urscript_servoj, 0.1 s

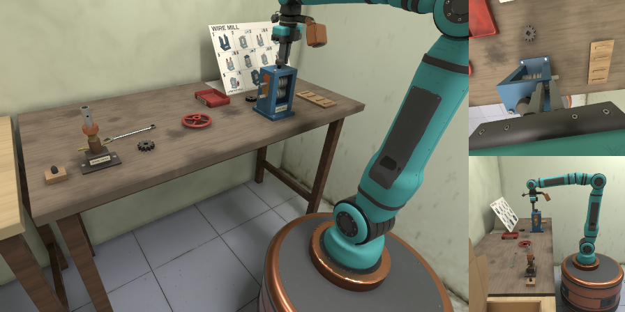R joints -17 -9 106 0 83 167, 541 148 989, 0 0 -100, 50 -87 0, 12. Base. Camera -460 532 1257, 81 -18 -55, -18 -98 4
servoj([-0.3007, -0.1595, 1.8482, -0.0036, 1.4506, 2.9222])
rq_move(228)
set_base([0.000, 0.000, 0.0000])

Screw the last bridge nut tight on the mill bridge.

rq_move(193)
set_base([0.000, 0.000, -0.0001])
